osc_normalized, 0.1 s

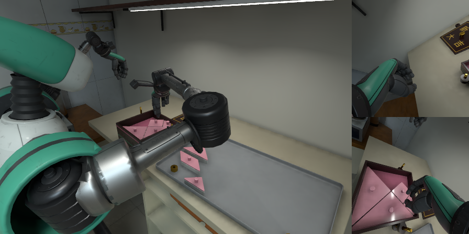R 512 113 141, 0 2 -100, 51 86 1, 12, tips 16 35 123, 23 62 125, 7 61 124, -10 40 63, -21 39 57. L 528 431 245, 1 -1 -100, -98 -18 -1, 18, tips 15 -30 124, 21 -63 125, 4 -63 125, -12 -64 121, -28 -65 109. Base. Camera 37 -533 529, 59 66 -46, 73 -68 -3

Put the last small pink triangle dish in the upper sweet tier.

[-0.049, -0.174, 0.019, 0.001, -0.003, 0.071, 0.54, 0.000, -0.014, 0.006, 0.006, 0.011, 0.000, 0.000, 0.006, 0.005, 0.000, 0.000, 0.000, 0.000, 0.000, 0.000, 0.000, 0.000, 0.000, 0.000, 0.000, 0.000, 0.62, 0.000, 0.000, 0.000, 0.000, 0.000, 0.000, 0.000, 0.000, 0.000, 0.000, 0.000, 0.000, 0.000, 0.000, 0.000, 0.000, 0.000, 0.000]
